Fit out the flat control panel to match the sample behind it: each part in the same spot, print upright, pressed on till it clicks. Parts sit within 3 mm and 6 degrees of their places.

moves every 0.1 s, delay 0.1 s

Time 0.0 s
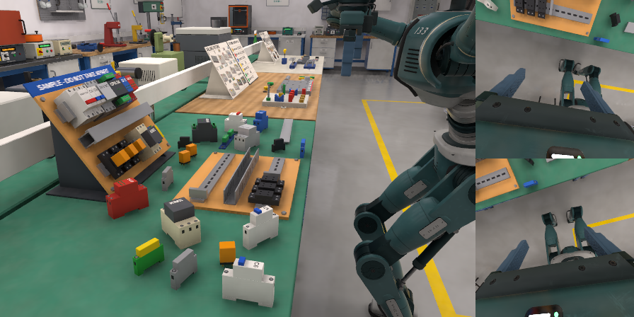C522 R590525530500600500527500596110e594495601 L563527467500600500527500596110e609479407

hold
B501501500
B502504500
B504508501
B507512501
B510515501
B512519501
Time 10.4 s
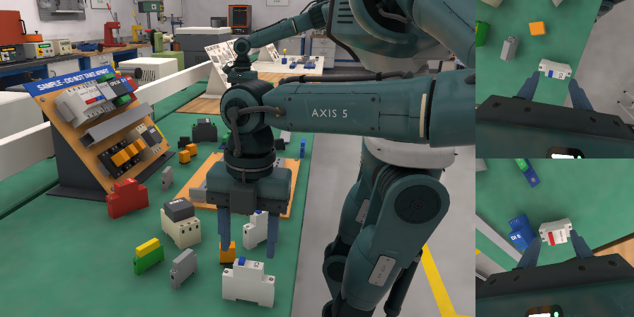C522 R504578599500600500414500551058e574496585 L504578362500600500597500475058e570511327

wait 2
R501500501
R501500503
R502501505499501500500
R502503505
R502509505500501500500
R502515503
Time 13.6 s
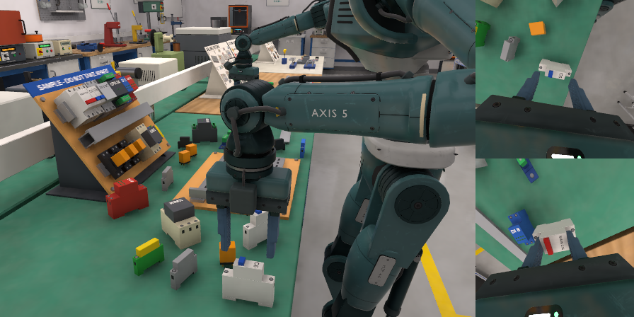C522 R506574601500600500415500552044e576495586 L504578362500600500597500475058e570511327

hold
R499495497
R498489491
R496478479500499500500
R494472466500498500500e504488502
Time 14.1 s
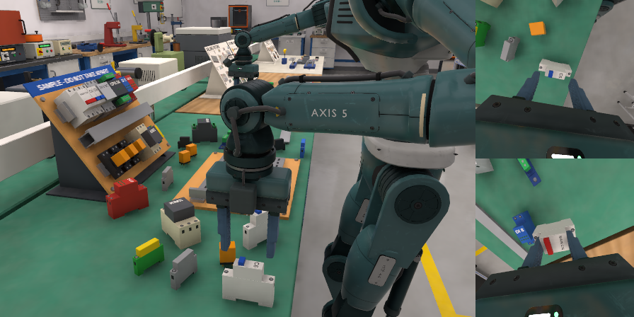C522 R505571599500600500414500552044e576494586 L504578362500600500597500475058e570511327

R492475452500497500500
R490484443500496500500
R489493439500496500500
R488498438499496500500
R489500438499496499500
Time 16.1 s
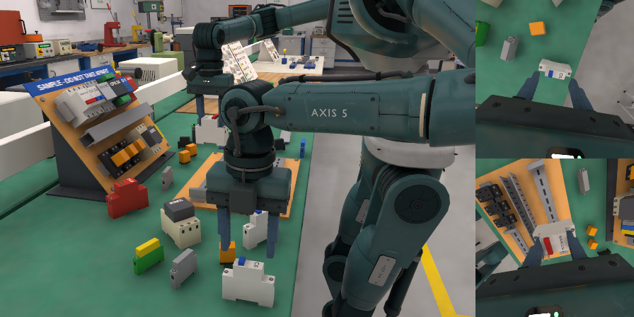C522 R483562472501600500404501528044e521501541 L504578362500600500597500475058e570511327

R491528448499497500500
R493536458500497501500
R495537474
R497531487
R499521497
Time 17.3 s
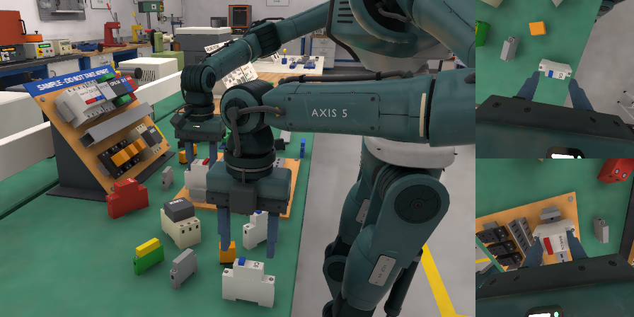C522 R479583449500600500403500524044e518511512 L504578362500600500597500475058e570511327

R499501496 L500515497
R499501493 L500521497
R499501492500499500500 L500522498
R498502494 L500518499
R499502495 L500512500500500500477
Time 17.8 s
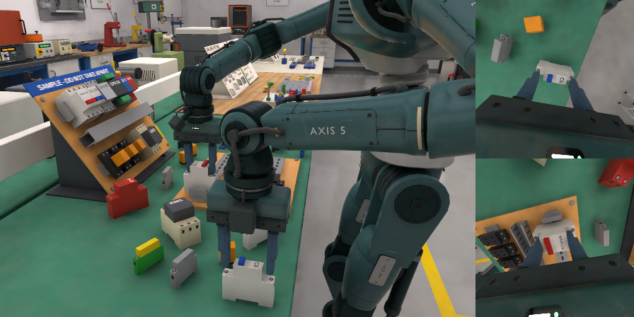C522 R479583447500600500403500523044e518511510 L504586361500600500597500475058e569512327

R500501497 L500506500
R500502500
R499505500
R499508500
R499511500
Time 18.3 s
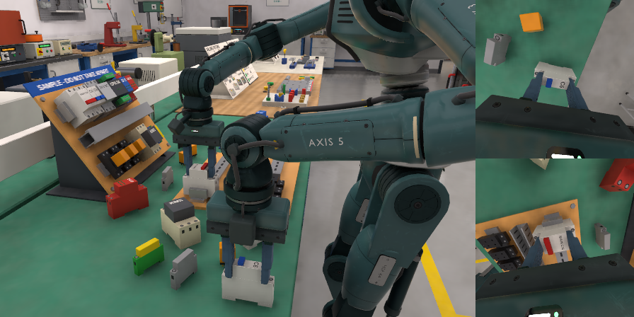C522 R479584446500600500403500523044e519512508 L504589361500600500597500475044e568513327

R500514500
R500514500
R500513500
hold
hold
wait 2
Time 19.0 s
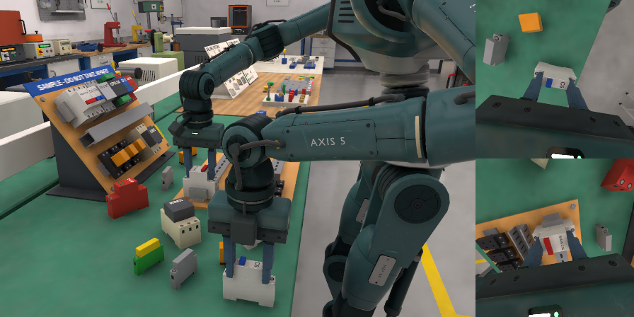C522 R479585446500600500403500523044e519513507 L505589361500600500597500475044e568513328

L497500500
hold
hold
hold
R500508500 L499495500
R500503500 L499488500
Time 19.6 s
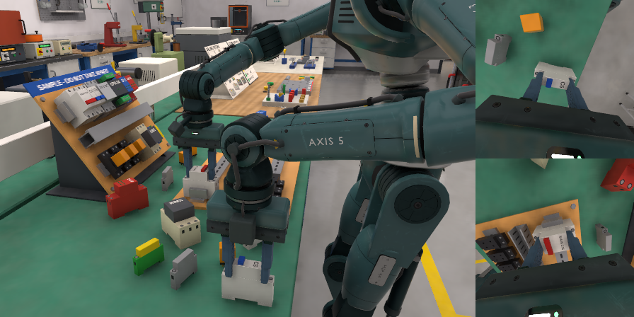C522 R479585446500600500403500523044e519513507 L504589361500600500597500475044e568513327

R500500500 L499478500
R499498500 L500470500
R499497500 L501470499
L501477499
L500488500
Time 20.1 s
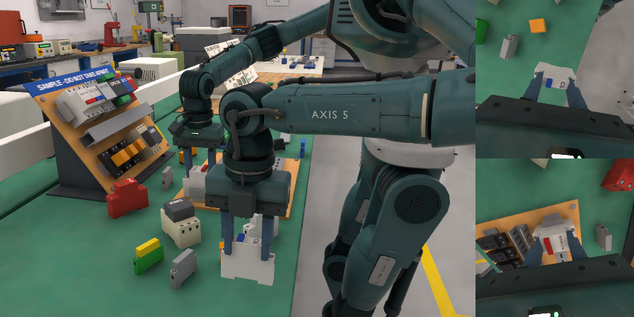C522 R479585446500600500403500523044e519513508 L504577361499600500597500475044e570511326

hold
hold
hold
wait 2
L502500501
hold
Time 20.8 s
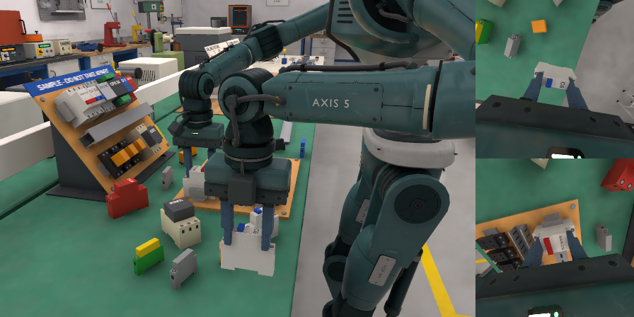C522 R479585446500600500403500523044e519513507 L504574361500600500597500475044e570510326

hold
hold
R500499500500500500514 L500495502500498500500
R500500500500500500510 L499489506500494500500
R501501500500500500500 L496479516500485500500
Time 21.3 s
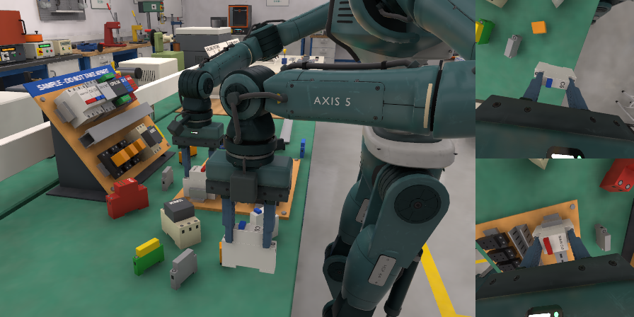C522 R478585446500600500403500523055e519513507 L504572362500600500597500477044e570510326

L493473526500476499500
R500497500 L491476535500467499500
R500493501 L490485540500462500500
R501486502e496490506 L491493538500464500500e459492501
R502481504 L492497533501467500500e470514510
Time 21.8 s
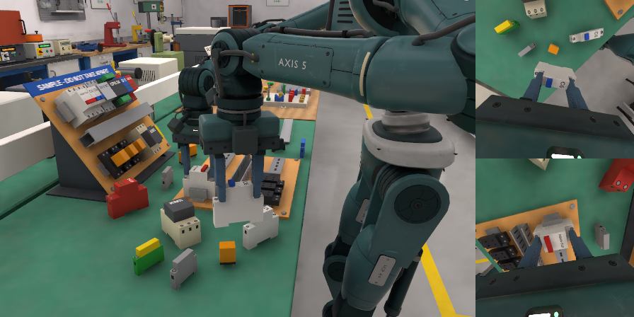C522 R479583446500600500403500523054e519512508 L500562378500600499596500530044e556507326

R502479505500500500495 L492499531501469500500e478535518
R507482514 L491500536501466500500e474542526
R514487528 L489500543501461500500e465534530
R521492543 L488500548500457500500e459523531
R526497553500499500500 L488499548500455501500e458514532
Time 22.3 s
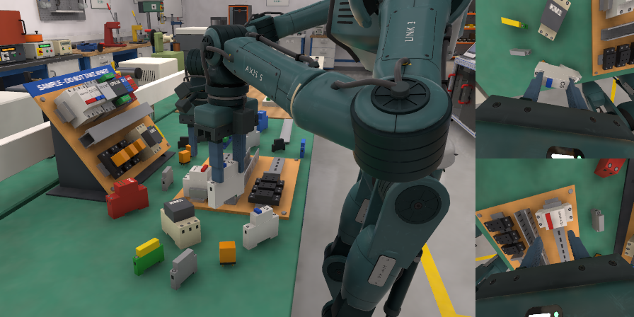C522 R483574455500600500403500523049e517507519 L495562398500600500558500581044e540521336

R529500558 L488499548500454501500e459509532
R529501560 L488499548501454501500e460504534
R529501560 L488499548501454501500e461499535
R530501560 L488500547501455500500e463495535
R530500560501499499500 L488500547501455500500e465491536
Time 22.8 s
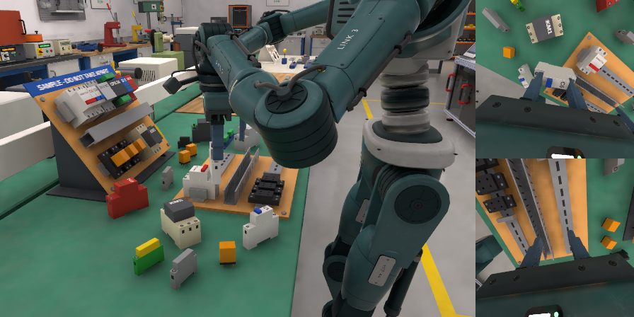C522 R498574485499600499402499522049e528505550 L489562424499600499479500598044e518525354

R530500561 L488499547500454500500e466487538
R530501561500499499500 L489499547500454501500e469485539
R530501560 L489501547500455501500e477494542
R529500559 L490506542501460501500e488506541
R529500559 L491514535501467500500e497513536
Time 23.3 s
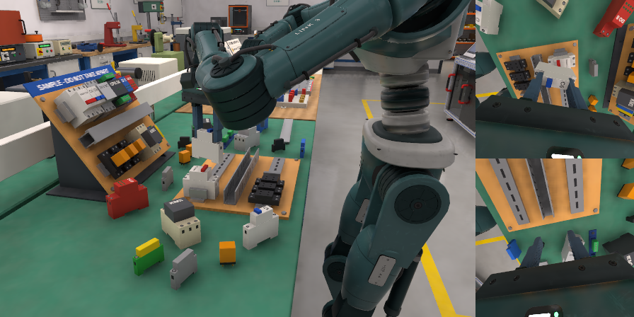C522 R513574517500600499402500521049e552500576 L483563449500600498414501551044e501520375

R530500559 L494525524501477500500e503514524
R530500559501499500500 L497534513500487501500
R530500559 L499537504500494501500
R529500559 L499533501
R529500560500500499500 L499524500e509512501
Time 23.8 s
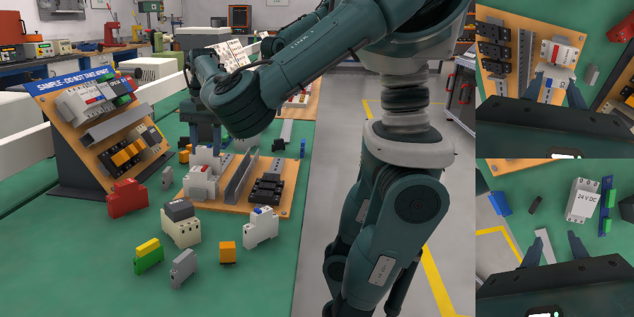C522 R529574549499600500402499520049e585491587 L481578457500600498403500523044e502527387

R530501560500499499500 L500514500
R530506559
R529512558 L500501500
R525523552
R521532544
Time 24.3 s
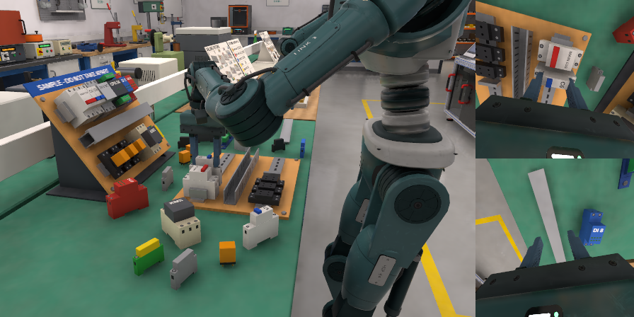C522 R544577580500600500402500519049e608484586 L481583458500600498403500524044e505531387

R515535531
R508533517
R503524506
R501513501
R500505500
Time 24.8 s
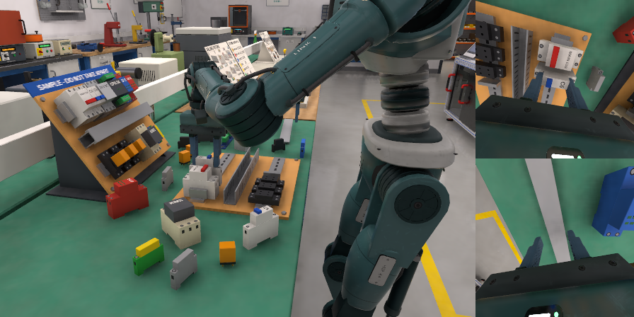C522 R550593592500600500402500519049e605486587 L481583458500600498403500524044e505531387

hold
hold
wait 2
R499500500 L499500497
R497501500500499500500 L499501494
R496505500 L499503493501500499500
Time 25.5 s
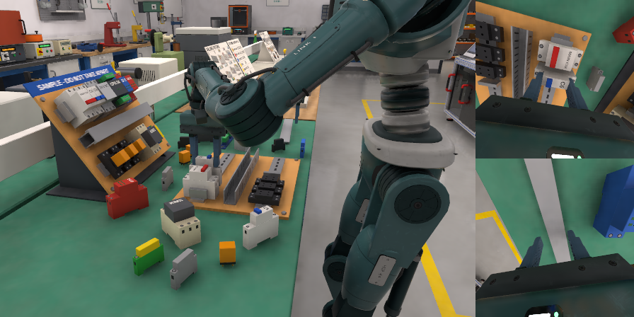C522 R550594592500600500402500519049e604487587 L481583457500600498403500524044e505530387

R497508500 L499504494
R499511500 L499504497
R500512499 L500504499
R500509500 L500506500
R500505500500500500477 L500508500
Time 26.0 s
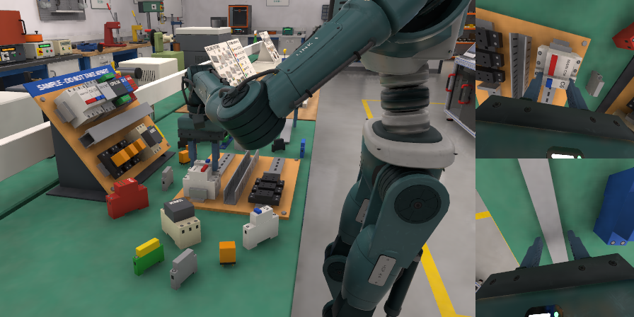C522 R548598591500600500402500518049e601489587 L480585455500600499403501524044e506531385

R500503500 L500510500
L501513500
L501514499
L500513499
L500512499
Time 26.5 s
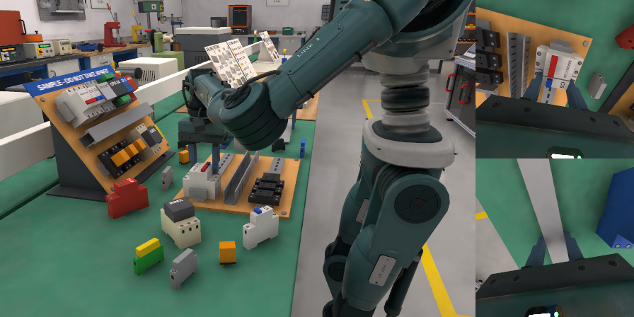C522 R549600591500600500402500518036e600489587 L480587455500600499403500524045e506532385

hold
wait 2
R499494500 L500507499
R499487500 L500502499
R499477500 L500500499
R500470500 L500498499
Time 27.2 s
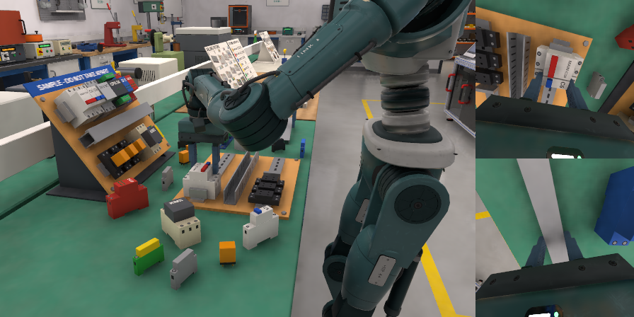C522 R549597591500600500402500518036e601488587 L480587455500600499403500524044e506532385

R500470499
R500477499
R500488500
R500496500
hold
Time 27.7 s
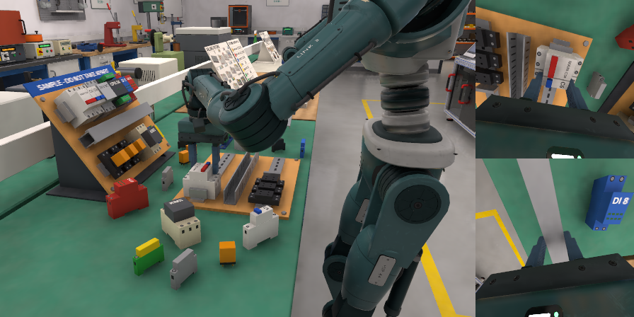C522 R549585591500600500402500518036e608484586 L480587455500600500403500524044e506532385

hold
R499496497 L500499499499500500514
R497490491 L500500499499500500510
R492479479
R487472466500501500500 L500500501
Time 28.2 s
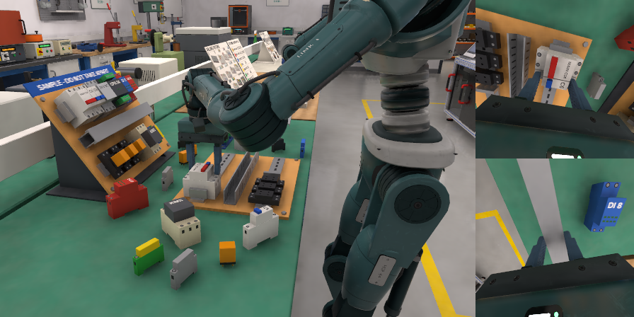C522 R548582589500600500402500518036e609483586 L480587454500600499403500524054e506532385

R482476453 L500496501
R478486443 L501489500
R476494439 L501476498500502500500
R477499438499501500500 L503464494500506500504
R477500438e453514503 L508462486500516500500e491483483
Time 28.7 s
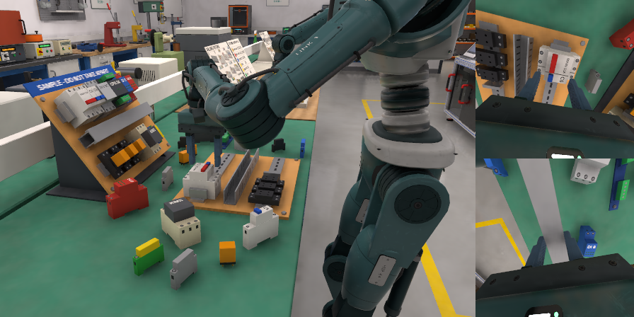C522 R537573561500600500402500519036e603486587 L481579454500600499403500526054e505530384

R477500439500501500500 L513468478500526500500
R476499440 L518481470500536499500
R478501438500501500500 L522492465500542499500
R477500438 L524499462499545500500
R476500438499501501500 L524501461499546500500
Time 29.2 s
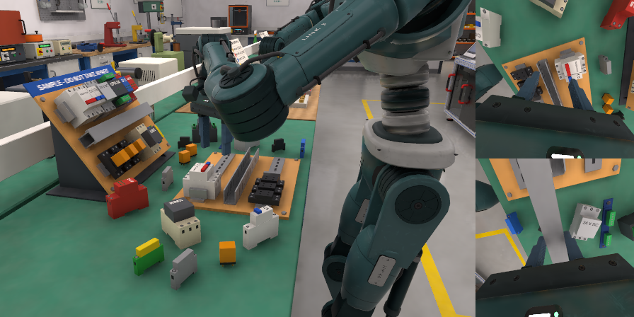C522 R525573529500600501402500521036e574495585 L489567440499600500434500575058e505523370

R476501438499501500500e439517468 L524501462500547499500
R477501438e441514462 L524500462500547498500
R477501439500501500500e446513457 L524501462500546499500
R478504440 L523501462500546499500
R481513448 L523501462499546499500
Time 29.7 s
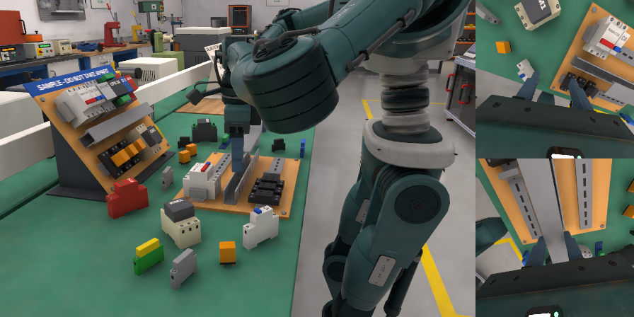C522 R513574496501600501403501523036e542503567 L502568420499600500513500599058e515513348

R484521458 L523502463499545499500
R490526474 L521508468500539500500
R495526487 L516514475500532500500
R498519496 L510519484500521499500
R499511500 L505521492500511499500
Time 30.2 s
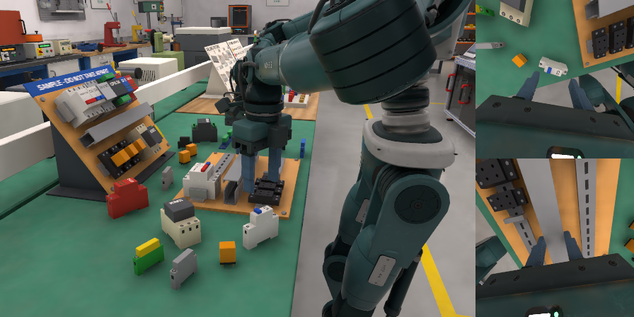C522 R507585480501600501403500523036e530512550 L512572403500600500574500567058e529501332

L501517497
L500510499
R500500500500501500500
L500501500
hold
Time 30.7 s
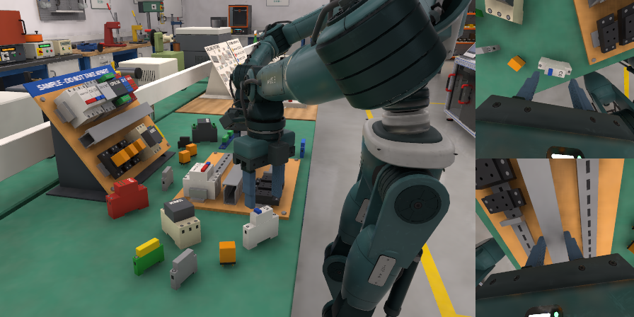C522 R507587480500600500403500523036e531514549 L513578402500600500578500563058e531502332

hold
hold
R500501500 L500507500
R499502500500500501500 L499515500
R499504500 L499521500
R500505500 L500522500e496507505
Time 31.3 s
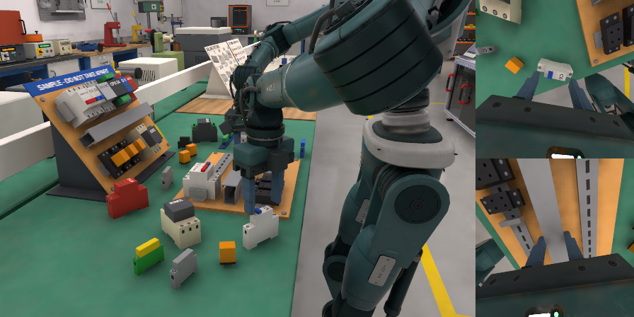C522 R507587480500600500403499523036e531514549 L512582402501600500578500563058e530503332

R500507500 L500518500
R500509500 L499512500500500501477
R500510500
R500508500
R500509501
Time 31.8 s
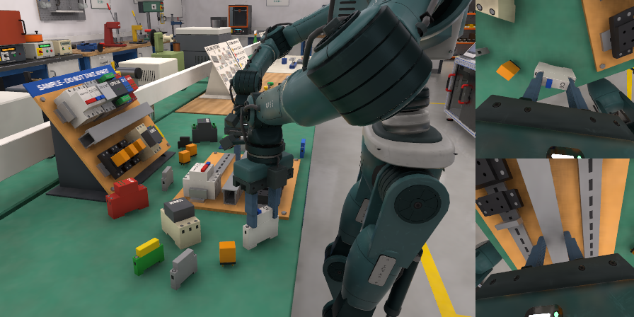C522 R507590479500600500403500523036e531516548 L512589402500600500578500563045e529506334

R500510501
hold
R500510501500500500500
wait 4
L498500500
hold
hold
hold
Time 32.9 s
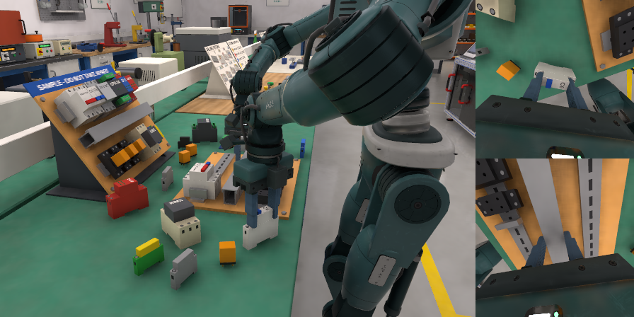C522 R507590479499600500403499523036e531516548 L512589402500600500578500563044e529506334

R500506501 L499494500
R500502501 L500487500
R500500501 L500477500
R500498500 L500470500
L500471500
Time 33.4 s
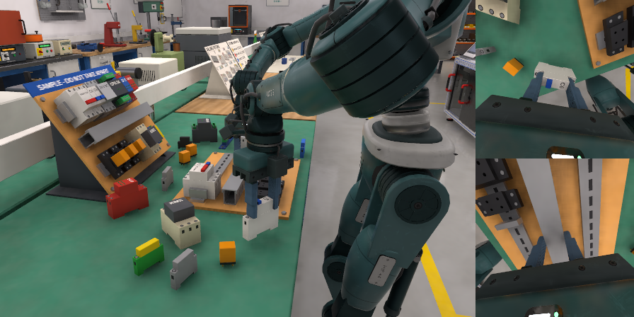C522 R507590479499600500403499523036e531516549 L512582402500600500578500563044e530504333

L500477500
L500488500
L500496500
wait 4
L501501500
hold
